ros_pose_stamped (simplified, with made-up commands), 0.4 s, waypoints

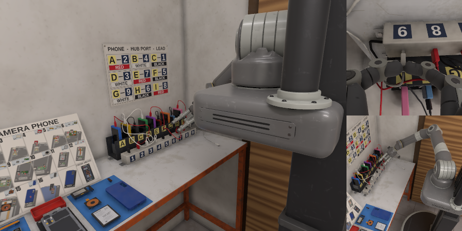R 662 -425 853, 60 3 -80, 5 100 8, 1, tips 0 -15 157, 30 126 155, 0 10 160, -30 126 156. Base. Camera -153 535 1267, 68 -68 -27, -72 -70 -4
pose: {position: {x: 0.6623, y: -0.4252, z: 0.8527}, orientation: {x: 0.035, y: 0.948, z: 0.029, w: 0.314}}
gripper: {position: 0.0011}
thumb: {thumb_x: 0.0000, thumb_y: -0.0148, thumb_z: 0.1574}
index: {index_x: 0.0303, index_y: 0.1260, index_z: 0.1555}
middle: {middle_x: 0.0000, middle_y: 0.0095, middle_z: 0.1598}
ring: {ring_x: -0.0303, ring_y: 0.1261, ring_z: 0.1557}
base: {forward: 0.0000, left: 0.0000, turn_left: 0.000}

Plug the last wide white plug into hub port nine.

pose: {position: {x: 0.6621, y: -0.4254, z: 0.8497}, orientation: {x: 0.035, y: 0.949, z: 0.029, w: 0.313}}
gripper: {position: 0.0000}
thumb: {thumb_x: 0.0000, thumb_y: -0.0018, thumb_z: 0.1496}
index: {index_x: 0.0303, index_y: 0.1256, index_z: 0.1558}
middle: {middle_x: 0.0000, middle_y: -0.0125, middle_z: 0.1455}
ring: {ring_x: -0.0303, ring_y: 0.1258, ring_z: 0.1563}
base: {forward: 0.0000, left: -0.0001, turn_left: 0.000}
